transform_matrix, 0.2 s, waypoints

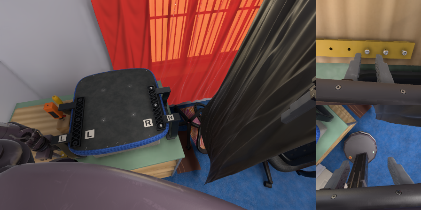R 322 -217 607, 0 0 -100, -17 -99 0, 69. L 184 601 65, 3 -5 -100, 90 44 0, 26. Base. Head 17 55. Camera 122 23 846, 55 17 -82, 29 -96 0
right matrix: 0.986 -0.166 0.005 0.322 -0.166 -0.986 0.003 -0.217 0.004 -0.004 -1.000 0.607; gripper: 0.069
left matrix: -0.444 0.896 0.028 0.184 0.894 0.445 -0.048 0.601 -0.055 0.004 -0.998 0.065; gripper: 0.026
base: 0.000 0.000 0.000
head: 0.296 0.960

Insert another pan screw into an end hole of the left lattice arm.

right matrix: 0.986 -0.166 0.004 0.322 -0.166 -0.986 0.004 -0.217 0.004 -0.005 -1.000 0.607
left matrix: -0.444 0.896 0.028 0.182 0.894 0.445 -0.048 0.600 -0.055 0.004 -0.998 0.048
